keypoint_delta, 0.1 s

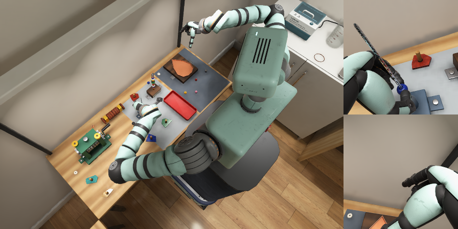R 95 849 779, -37 91 -18, -43 0 90, 60, tips 13 -11 103, 13 88 104, 5 36 62. L -119 1088 525, 15 93 34, 92 0 -40, 5, tips 15 -25 90, 15 -49 92, 5 -37 59. Base. Camera 1970, 3 91 41, 100 -3 0

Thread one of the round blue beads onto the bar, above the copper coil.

R500500500t500500500i500501500m500500501 L500502500497501501505501498t500499499i500502499m500500501 B500500500
